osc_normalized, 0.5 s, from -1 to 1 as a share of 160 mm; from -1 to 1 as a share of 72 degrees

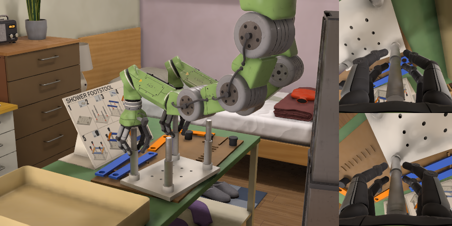R 431 -317 136, 0 1 -100, 66 75 0, 31, tips 18 -24 146, 18 23 146, -18 24 146, -18 -24 146. L 524 -90 139, 0 1 -100, 70 72 0, 32, tips 18 24 146, 18 -24 146, -18 -24 147, -18 24 147. Base. Camera 7 1398 741, 24 -93 -29, -97 -26 1

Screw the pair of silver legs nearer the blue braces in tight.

[0.000, 0.000, 0.001, 0.001, -0.002, 0.795, 0.50, 0.000, 0.000, 0.000, 0.000, 0.000, 0.000, 0.000, 0.000, 0.000, 0.000, 0.000, 0.000, 0.002, -0.001, 0.001, 0.004, -0.003, 0.794, 0.50, 0.000, 0.000, 0.000, 0.000, 0.000, 0.000, 0.000, 0.000, 0.000, 0.000, 0.000, 0.000, 0.000, 0.000, 0.000]
